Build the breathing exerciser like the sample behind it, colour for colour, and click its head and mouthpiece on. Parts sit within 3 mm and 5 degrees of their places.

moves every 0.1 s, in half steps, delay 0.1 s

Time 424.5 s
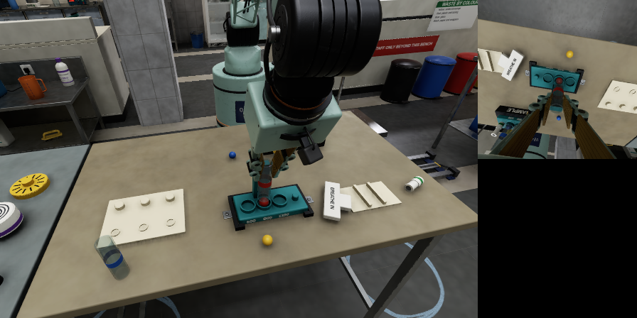C538 R513590361491590543403501477030e513460430

R500514500
R500514500
R500514500
R500510500
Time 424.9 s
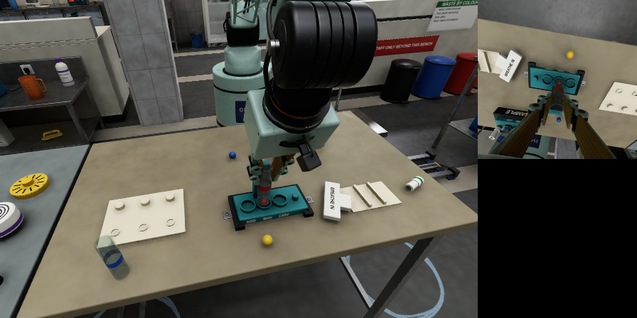C538 R513593361491590543403501477030e513462429

R500508500
R500506500
R500506500
hold
hold
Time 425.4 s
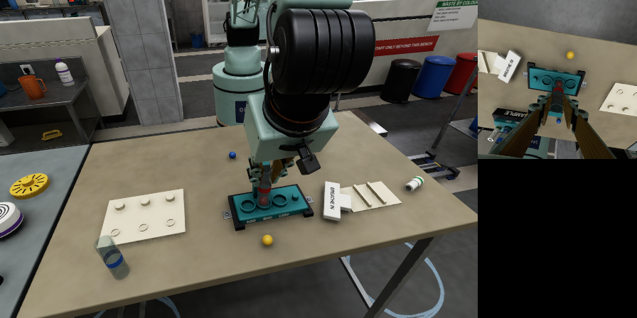C538 R513595361491590543403501477030e513462428

R502502500
R502498500
R502496500
hold
hold
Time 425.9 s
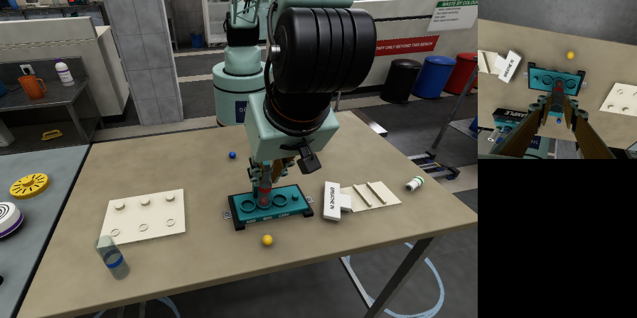C538 R514594361491590543403501477030e513462429

hold
R500500502
hold
hold
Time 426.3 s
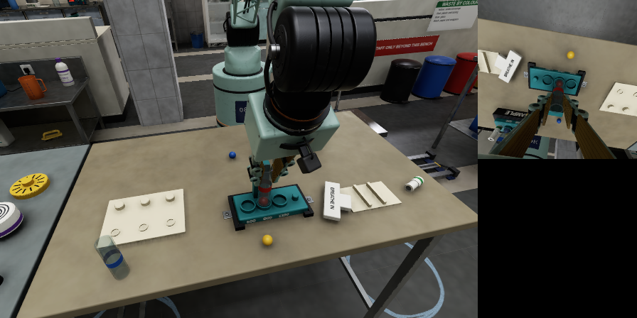C538 R514594361491590543403501477030e513462429

R500502500
R500504500
R500506500
hold
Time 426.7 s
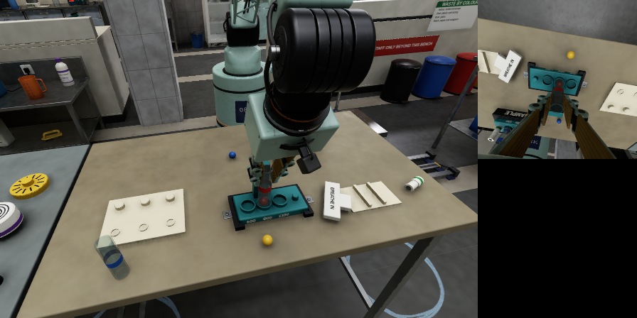C538 R514595361491590543403501477030e513462429

hold
R500502500
hold
R502502498
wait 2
R500502500
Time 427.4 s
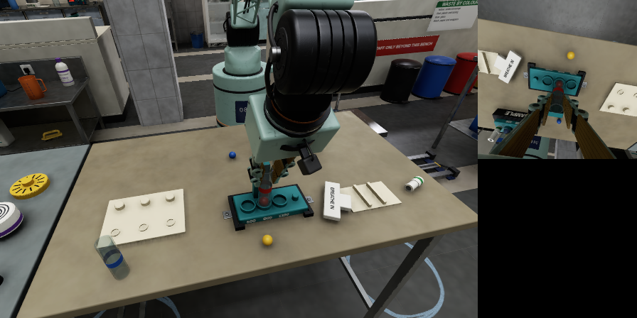C538 R514595361491590543403501477030e513462428

hold
hold
hold
R500504500
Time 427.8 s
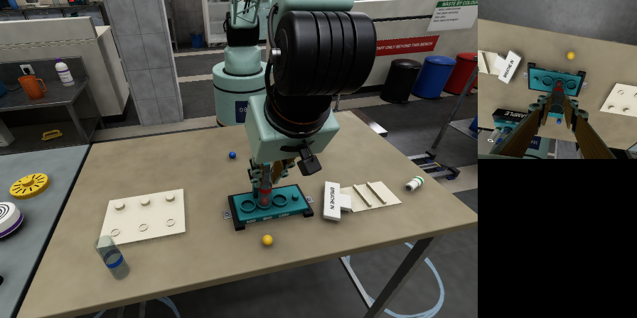C538 R514595361491590543403501477030e513462428

R500508500
R500510500
R500508500
R500506500
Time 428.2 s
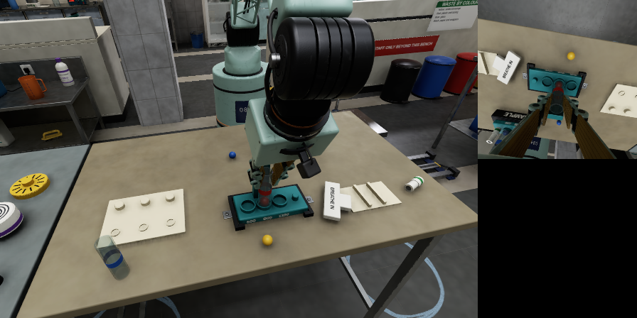C538 R514597361491590543403501477030e513463428

R500504500500500500511
hold
hold
hold
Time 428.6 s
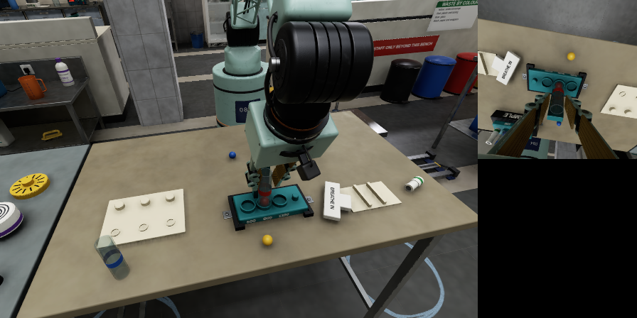C538 R514597361491590543403501477042e513463427

hold
hold
R502480494
R501458490500500500510
R500436496498498498500
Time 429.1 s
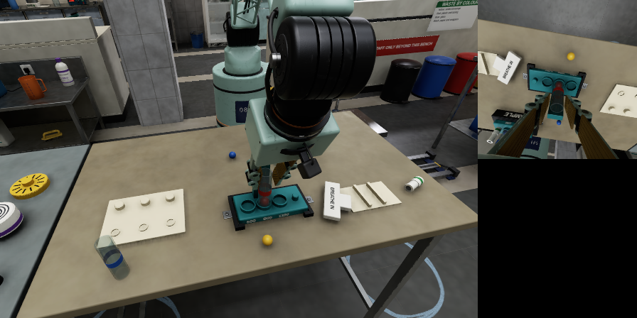C538 R514595360491590543403501477042e513463428

R495430510496494498500
R486438537492490496500
R477454559488488495500
R468470578484486493500
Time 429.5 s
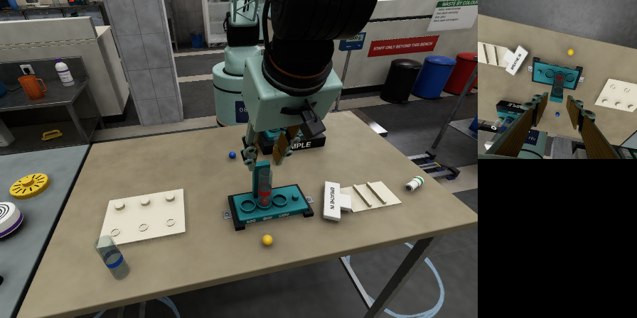C538 R512582365491592538404502472052e513453435

R465482588483484491500
R464496596483482491500
R462506598484482493500
R462516602484484493500
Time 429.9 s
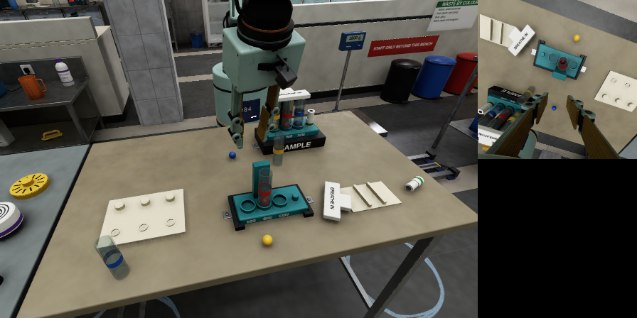C538 R505580384493597524409503460052e508431457

R462526600484484493500
R464536596484482493500
R465546594484482493500
R469558584486484493500
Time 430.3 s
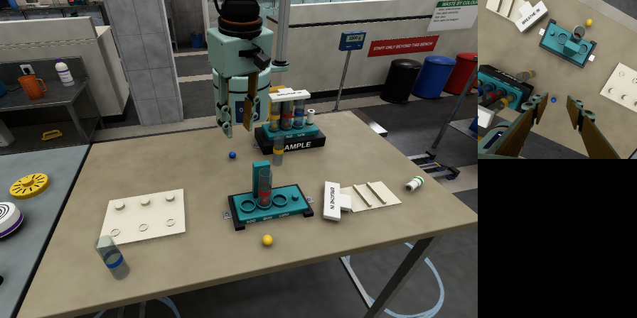C538 R497586405496599509415501448052e502417476

R474566568488486493500
R483566545492490496500
R489552525496494498500
R497532510
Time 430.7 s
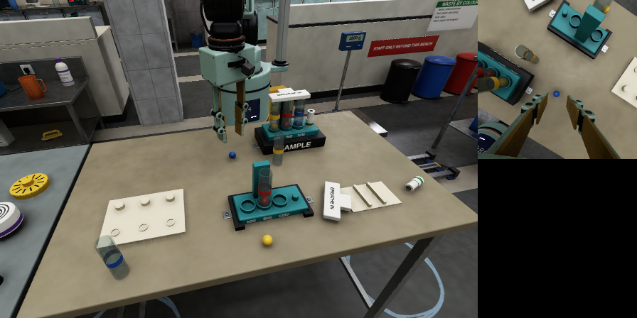C538 R492600418500600500420500440052e497415481

R500514502
hold
hold
hold
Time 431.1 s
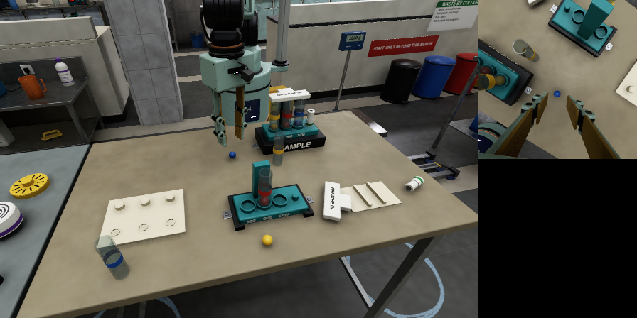C538 R492603418500600500420500439052e496416478

R500520500
R502540500
R502556498
R502558498
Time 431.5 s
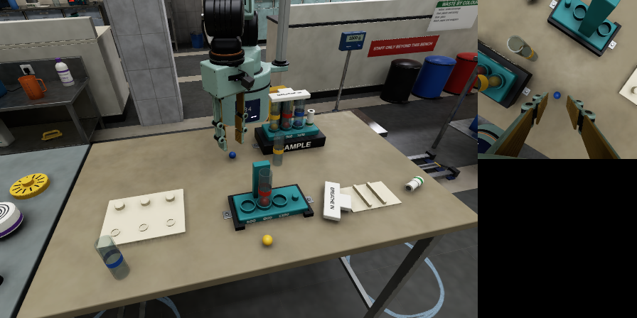C538 R492608418500600500420500440052e496418474

R502550498
R502538500
R500518502
hold
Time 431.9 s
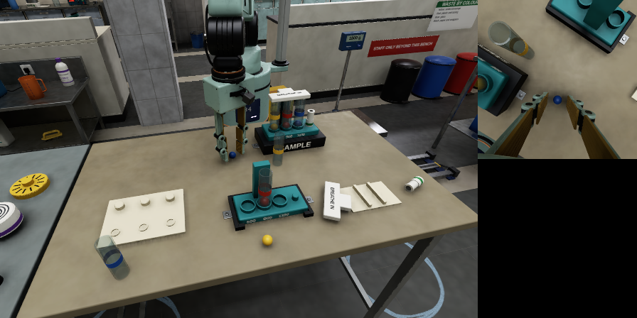C538 R492618418500600501420500440052e496425465

hold
R500498500500500500469
R500500500
hold
